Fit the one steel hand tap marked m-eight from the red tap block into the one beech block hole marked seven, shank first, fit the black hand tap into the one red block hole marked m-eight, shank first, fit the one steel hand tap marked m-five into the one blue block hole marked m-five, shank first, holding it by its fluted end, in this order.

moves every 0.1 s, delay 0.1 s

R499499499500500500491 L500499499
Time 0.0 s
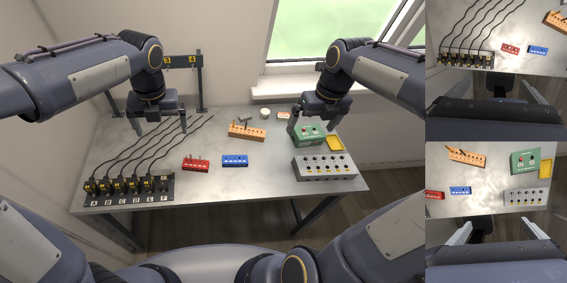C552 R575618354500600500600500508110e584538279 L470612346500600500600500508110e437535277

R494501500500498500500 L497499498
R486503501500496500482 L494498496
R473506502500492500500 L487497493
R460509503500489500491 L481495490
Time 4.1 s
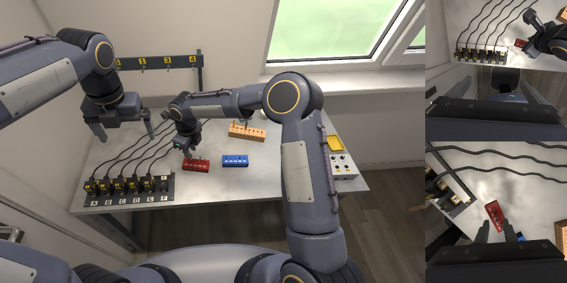C552 R484665365500600499546500589030e543568329 L451607337500600500600500508110e429534263

R500512499500500500488
R500506499
R501503499
hold
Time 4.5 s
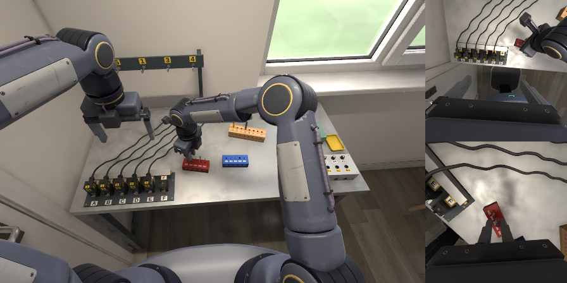C552 R484670365500600500546500589018e542571331 L451607337500600500600500508110e429534263

R501500499
hold
R500499499500500500482
hold
hold
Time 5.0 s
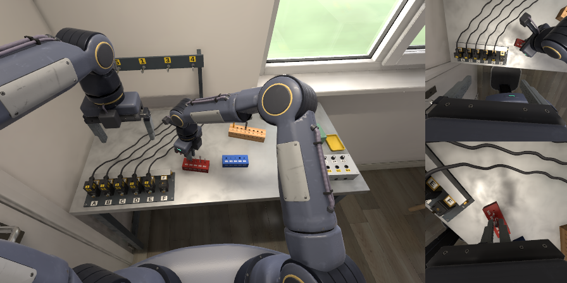C552 R484671365500600500546500589007e542571331 L451607337500600500600500508110e429534263

hold
hold
hold
hold
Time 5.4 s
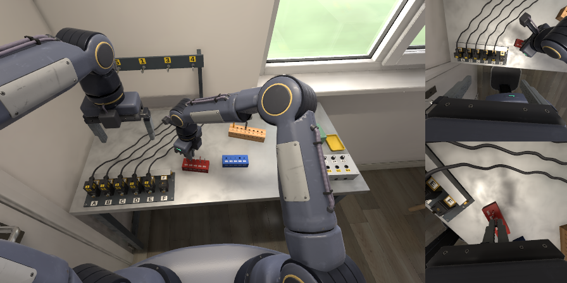C552 R484671365500600500546500589006e541571331 L451607337500600500600500508110e429534263

hold
hold
R501491500
R501482500
R501471499
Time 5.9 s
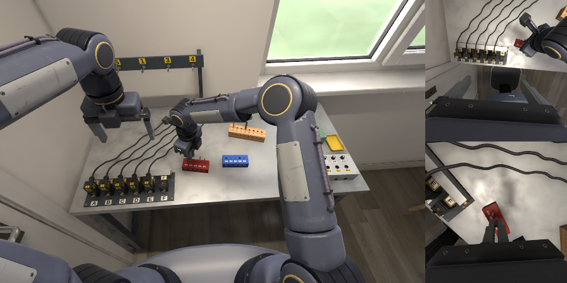C552 R484670365500600500546500589006e542571331 L451607337500600500600500508110e429534263

R502464499
R511458505
R523460512500499500500
R536470518500499500500
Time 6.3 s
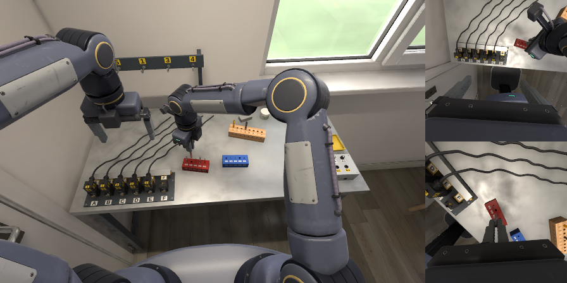C552 R485656366500600500545500589006e545564327 L451607337500600500600500508110e429534263

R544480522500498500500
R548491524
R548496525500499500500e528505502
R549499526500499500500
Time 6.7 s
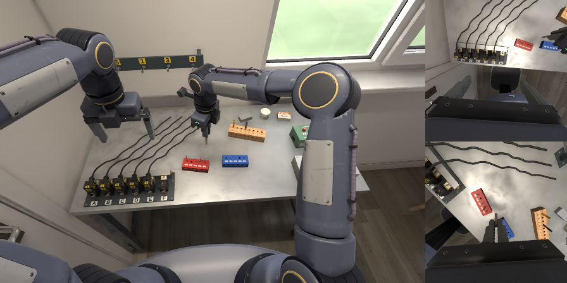C552 R501647375500600500543500590006e556561325 L451607337500600500600500508110e429534263

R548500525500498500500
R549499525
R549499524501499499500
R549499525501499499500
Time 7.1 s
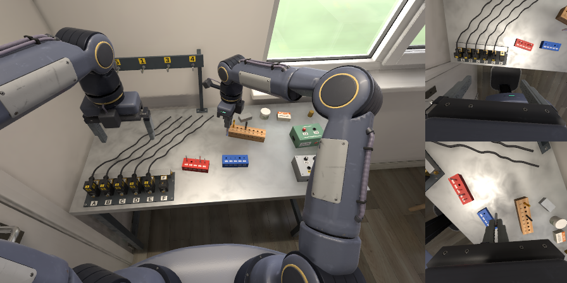C552 R521647385499600499542501591006e566564326 L451607337500600500600500508110e429534263

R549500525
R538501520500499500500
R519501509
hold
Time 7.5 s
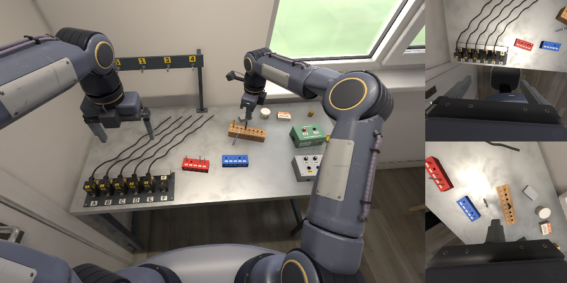C552 R540647395500600500541500591000e572568327 L451607337500600500600500508110e428534263

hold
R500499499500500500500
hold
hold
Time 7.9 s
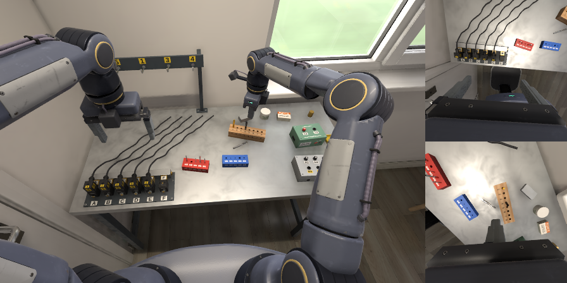C552 R541647396500600500540500592000e573568327 L451607337500600500600500508110e429534263

hold
R498504499501512501519
R497509498501524502500
R497512498501531502500
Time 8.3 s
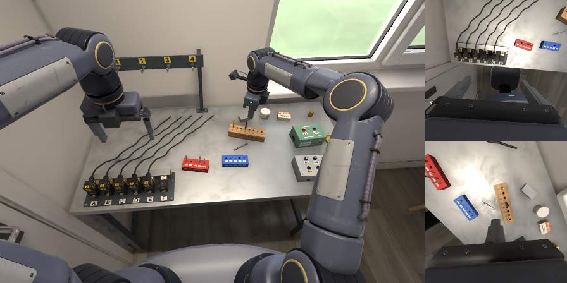C552 R541648396499600500545500589000e573568327 L451607337500600500600500508110e429534263

R498512498502532502500
R498512498502533501500
R498511497503533501500
R497512497503532501500
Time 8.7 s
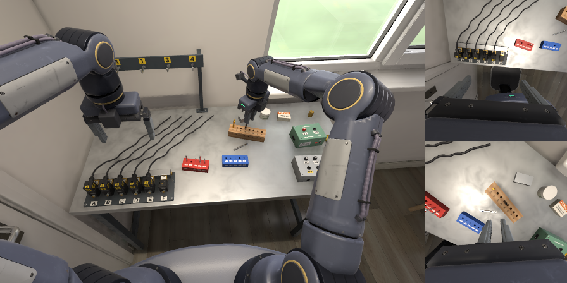C552 R540653396498600503580500560019e571567327 L451607337500600500600500508110e429534263

R498512497503532501500
R498512497502532501500
R499512497503533501500
R499513496503533500500
